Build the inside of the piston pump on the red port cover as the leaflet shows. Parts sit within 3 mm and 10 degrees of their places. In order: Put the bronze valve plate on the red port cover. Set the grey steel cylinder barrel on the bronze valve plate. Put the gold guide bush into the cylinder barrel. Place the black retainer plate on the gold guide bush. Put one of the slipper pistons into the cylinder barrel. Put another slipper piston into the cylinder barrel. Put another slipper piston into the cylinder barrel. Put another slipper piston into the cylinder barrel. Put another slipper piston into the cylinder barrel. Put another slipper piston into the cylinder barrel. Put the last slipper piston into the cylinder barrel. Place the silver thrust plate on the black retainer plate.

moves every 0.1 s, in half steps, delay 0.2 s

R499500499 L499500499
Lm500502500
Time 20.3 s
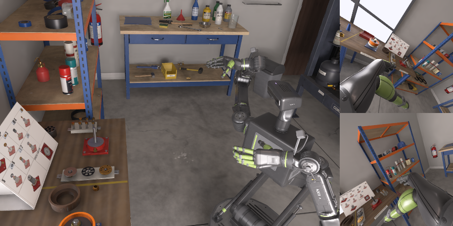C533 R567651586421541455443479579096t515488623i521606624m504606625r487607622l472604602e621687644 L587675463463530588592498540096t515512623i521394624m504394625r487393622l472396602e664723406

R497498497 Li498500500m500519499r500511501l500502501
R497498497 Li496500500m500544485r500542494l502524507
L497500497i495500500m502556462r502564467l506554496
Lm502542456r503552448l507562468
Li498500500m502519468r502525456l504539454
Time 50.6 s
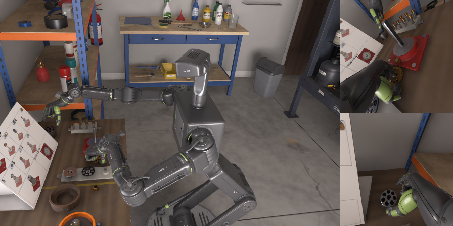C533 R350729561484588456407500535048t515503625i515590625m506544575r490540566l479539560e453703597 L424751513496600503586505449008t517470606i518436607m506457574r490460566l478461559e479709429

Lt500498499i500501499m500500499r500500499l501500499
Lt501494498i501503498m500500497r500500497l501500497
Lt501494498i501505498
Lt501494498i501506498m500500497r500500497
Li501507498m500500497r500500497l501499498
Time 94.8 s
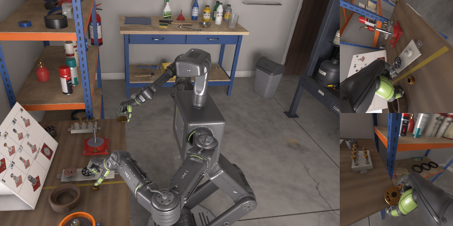C533 R441749605474588460415499553046t515505625i515589626m506544575r490540567l478539560e529671650 L433735468452585479541500409023t515480624i515426626m507457574r490460566l479461559e508687394

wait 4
R501500499t500504500i500496500
Rt500510500i500490500
Rt500510500i500490500
Rt500501500i501499500m500500499r500500499l501500499
Rt500505500i501496500m500500498r500500498l501500498
Rt500510499i501491499m500500497r500500497l501500497
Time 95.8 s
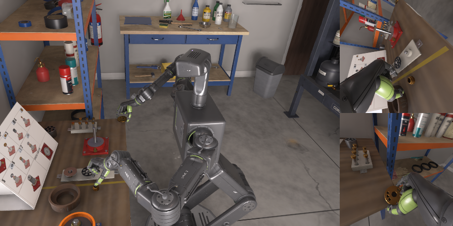C533 R441749605474588461415499553037t515511625i515582626m506544575r490540567l478539560e529671650 L433735468452585479541500409023t515480624i515426626m507457574r490460566l479461559e508687395

Rt501512499i501489499m500500497r500500497
Rt501513499i501487499m500500497r500500497l501500497
Rt501514499i501486499m500500497r500500497
Rm500500497r500500497l501500498
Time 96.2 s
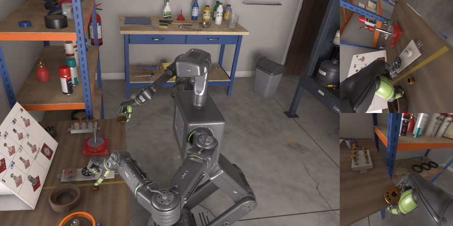C533 R441749605474588460415499553036t515512625i515582626m506544570r490540562l479539556e529671650 L433735468452585479541500409023t515480624i515426626m507457574r490460566l479461559e508687395

Rm500500497r500500497l500500498
R501496499m500500497l500500498
R501490499m500500497r500501497l500500498
R501482499
R501480499t502514498m500500497r500501498l500501498
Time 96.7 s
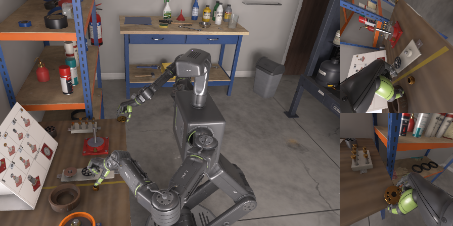C533 R441748605474588460415499553036t515512625i515581626m506544566r490540559l479539553e530670650 L433735468452585479541500409023t515480624i515426626m507457574r490460566l479461559e508687395

R499480496
R490484485
R481490471m500501499r499501499l500501499
R477496464
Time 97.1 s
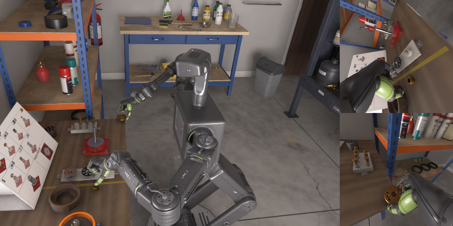C533 R440745604474588461415499553035t515512624i515582626m506544563r490541557l479540552e530670650 L433735468452585479541500409023t515480624i515426626m507457574r490460566l479461559e508687395

R474496464
R475496465499502501500r500502499l500501500
R480496469
R490496482
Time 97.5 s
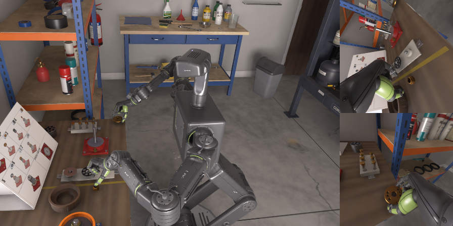C533 R434744597474588460416500554036t516512624i515582626m506545563r490542556l478541551e521676651 L433735468452585479541500409023t515480624i515426626m507457574r490460566l479461559e508687395

R498496493
hold
hold
hold
hold
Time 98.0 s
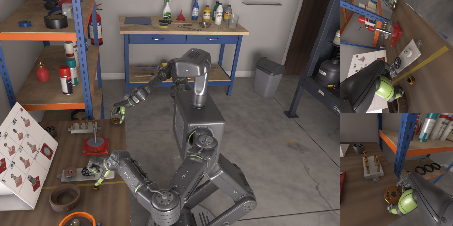C533 R433744594474588460416499554036t516512624i515582626m506545563r490543556l478542551e519678651 L433735468452585479541500409023t515480624i515426626m507457574r490460566l479461559e508687395

hold
R498478484
R494456469501498501500
R491438458
R488426449501498499500
R488422444501496499500
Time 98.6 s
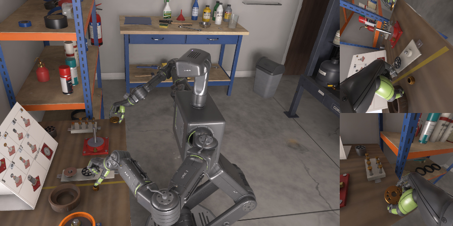C533 R432738590474588460415499553036t516512624i515582626m506545563r490543556l478542551e516680651 L433735468452585479541500409023t515480624i515426626m507457574r490460566l479461559e508687395

R488422441
R486428437500496500500
R485436429
R480452420501498501500e392534453
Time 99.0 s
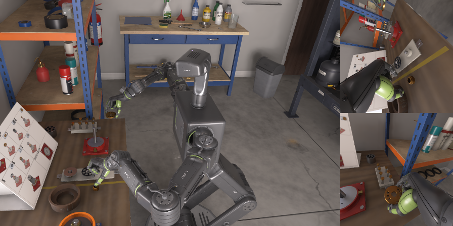C533 R429722578475589461414499551036t516512624i515582626m506545563r490543556l478542551e502687648 L433735468452585479541500409023t515480624i515426626m507457574r490460566l479461559e508687395

R479468413501498501500e390526441 Le499494499
R479484413
R482494418500498500500
R488498435
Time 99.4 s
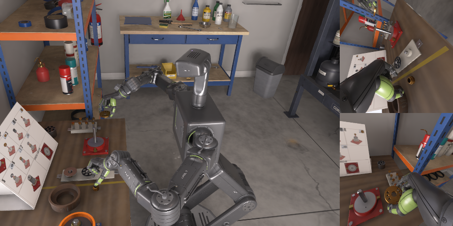C533 R424713560476589461413498549036t516512624i515582626m506545563r490543556l478542551e479693635 L433735468452585479541500409023t515480624i515426626m507457574r490460566l479461559e508686395

R492500456501498501500
R498498479
hold
hold
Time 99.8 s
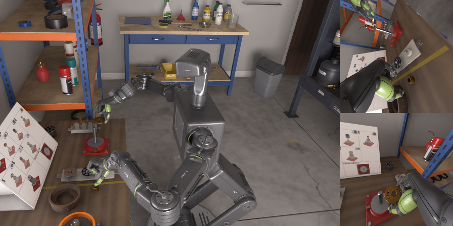C533 R422713547476589462412498548036t516512624i515582626m506545563r490543556l478542551e469695626 L433735468452585479541500409023t515480624i515426626m507457574r490460566l479461559e508686394

hold
hold
hold
hold
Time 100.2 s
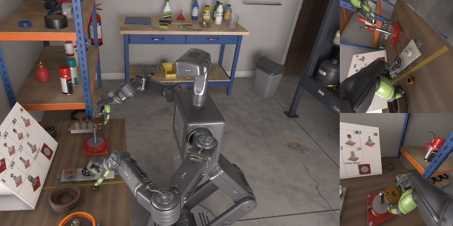C533 R422713547476589461412497548036t516512624i515582626m506545563r490543556l478542551e469695626 L433735468452585479541500409023t515480624i515426626m507457574r490460566l479461559e508686394

R490500479497498500500
R480502458496498501500
R480508458496498501500
R485510466
R494512483499498501500
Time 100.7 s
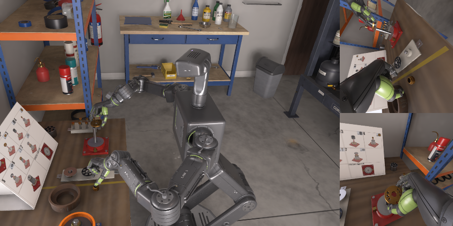C533 R418714541476588459412498547036t516512624i515582626m506545563r490543556l478542551e465697620 L433735468452585479541500409023t515480624i515426626m507457574r490460566l479461559e508686394

R500512497
R503512503
R504514501
R503522500e504504504
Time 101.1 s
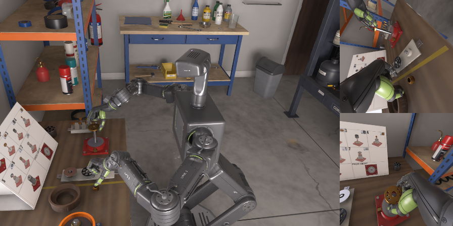C533 R417718538477588458411498546036t516512624i515582626m506545563r490543556l478542551e464699619 L433735468452585479541500409023t515480624i515426626m507457574r490460566l479461559e508686394

R503532500
R501534501
R503536500
R503536500
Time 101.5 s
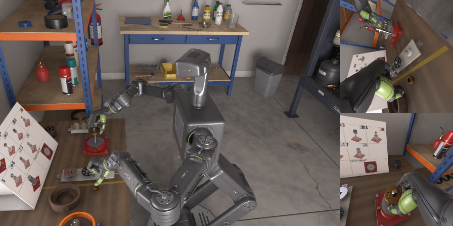C533 R417725538477588458411498546036t516512624i515582626m506545563r490543556l478542551e466702620 L433735468452585479541500409023t515480624i515426626m507457574r490460566l479461559e508686394

R503536500
R503536500
R503534500
R503526500
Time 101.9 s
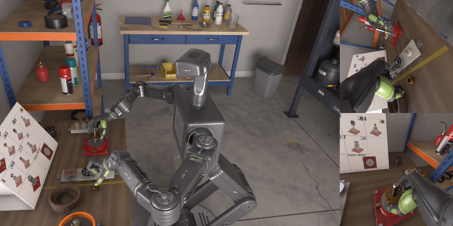C533 R417733538476588458411498546036t516512624i515582626m506545563r490543556l478542551e468706621 L433735468452585479541500409023t515480624i515426626m507457574r490460566l479461559e508686394

R503518500
R503510500
R501504501
hold
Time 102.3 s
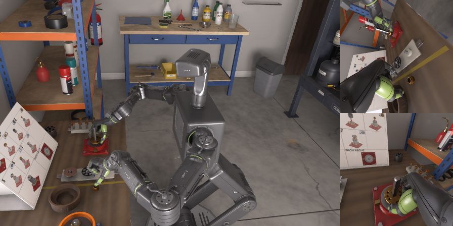C533 R417738538476588458411498546036t516512624i515582626m506545563r490543556l478542551e469708621 L433735468452585479541500409023t515480624i515426626m507457574r490460566l479461559e508686394

hold
R501500499
hold
Rt500510500i501489499
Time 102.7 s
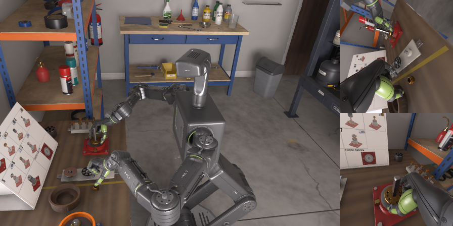C533 R417738538477588458411499546036t516512624i515582626m506545563r490543556l478542551e469708621 L433735468452585479541500409023t515480624i515426626m507457574r490460566l479461559e508686394

Rt500503500i500496500
Rt500499500i500501500
Rt500497500i500503500
Rt500495500i500505500
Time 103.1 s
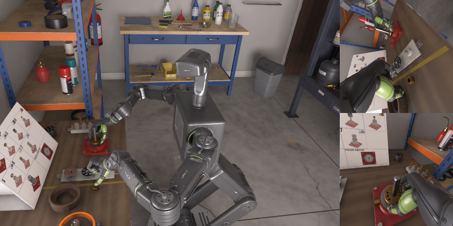C533 R417738538477588458411499546037t516511624i515583626m506545563r490543556l478542551e469708621 L433735468452585479541500409023t515480624i515426626m507457574r490460566l479461559e508686394

Rt499491500i500507500m500499505r500498504l501498502
Rt498491500i500504500m500498507r500499503l500499503
Rt498495500m500499509r500498507l501498506
Rt499499500m500500506r500500504l500499504
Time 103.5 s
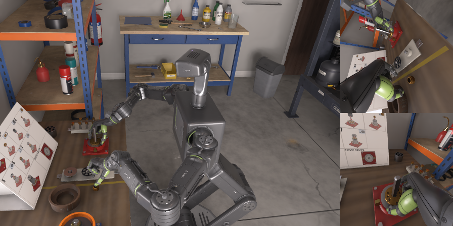C533 R417739538477588458411499546047t516504624i515589626m506544567r490542558l478540553e469708621 L433735468452585479541500409023t515480624i515426626m507457574r490460566l479461559e508686394

Rt500502500m500501504r500500504
Rr500500502l500500502
Rr500500502
Rm500500501l501500502
Rr500500501
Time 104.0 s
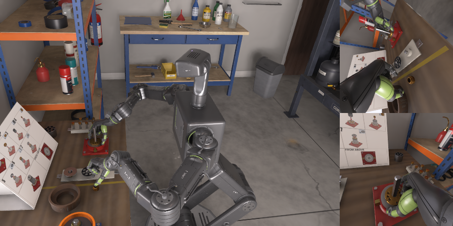C533 R417739538476588458411498546047t515504624i515589626m506544574r490541565l479539559e469708621 L433735468452585479541500409023t515480624i515426626m507457574r490460566l479461559e508686394

Rr500499501
R501498501l500500501
Rr500499501
hold
R501498501
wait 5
R503472500e493482499
R503444500
R500422500
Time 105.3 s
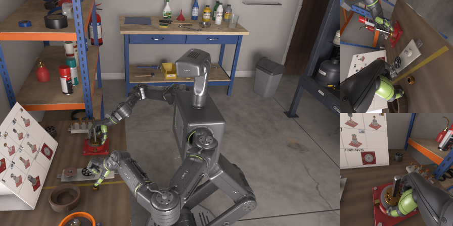C533 R417737538476588458411498546047t515504624i515589626m506544574r490540566l478539560e468707621 L433735468452585479541500409023t515480624i515426626m507457574r490460566l479461559e508686394

R500412500t500499500i500501500
R496408501
R485418504
R454452513501498499500e491474497
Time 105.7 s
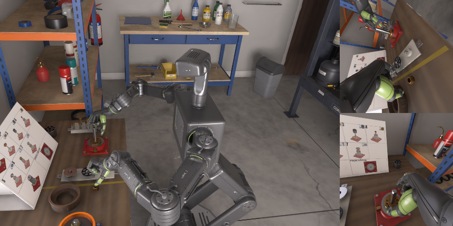C533 R416718538476588458411498546048t515504624i515590626m506544574r490540566l478539560e465699619 L433735468452585479541500409023t515480624i515426626m507457574r490460566l479461559e508686394

R421488524501494499500e502486507
R407508530500494500500
R406512531500494500500
R406516528500494500500
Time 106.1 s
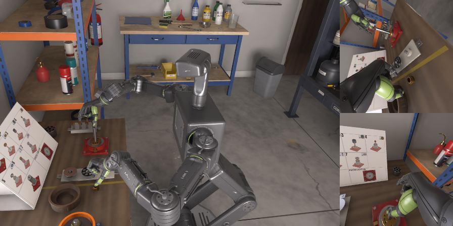C533 R401713543479588458410499543048t515503624i515590626m506544574r490540566l478539560e464696619 L433735468452585479541500409023t515480624i515426626m507457574r490460566l479461559e508686394

R406516528500494500500
R406516528500494500500
R406516528500494503500
R406520528500496503500e477496464
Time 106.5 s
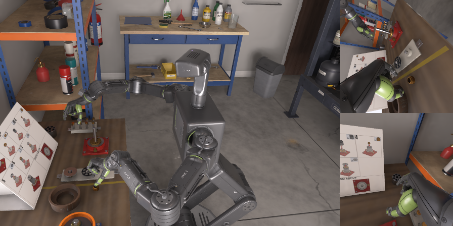C533 R380717549482588457408500539048t515503624i515590626m506544574r490540566l478539560e461697615 L433735468452585479541500409023t515480624i515426626m507457574r490460566l479461559e508686394

R408526528500496500500
R417534525500496500500
R425540522501496501500
R444536518
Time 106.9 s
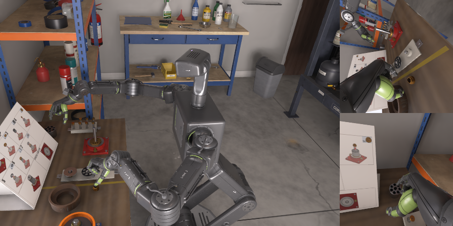C533 R360723554484588456406501535048t515503624i515590626m506544574r490540566l478539560e456697606 L433735468452585479541500409023t515480624i515426626m507457574r490460566l479461559e508686394

R463530512501498501500
R483516506
hold
hold
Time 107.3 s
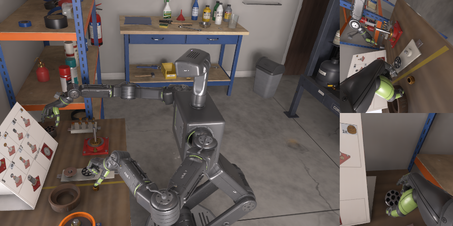C533 R350729557485589456406500533048t515503624i515590626m506544574r490540566l478539560e453697598 L433735468452585479541500409023t515480624i515426626m507457574r490460566l479461559e508686394

hold
R503500500
hold
hold
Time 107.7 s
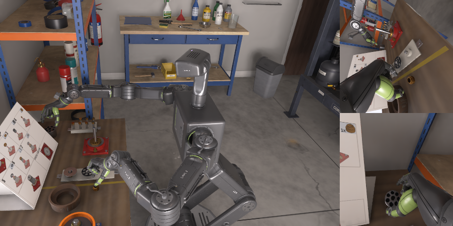C533 R350729557484589456406500533048t515503624i515590626m506544574r490540566l478539560e453697598 L433735468452585479541500409023t515480624i515426626m507457574r490460566l479461559e508686394

hold
R500516500
R500534500499500501500
R501538499
R501532501500500503500
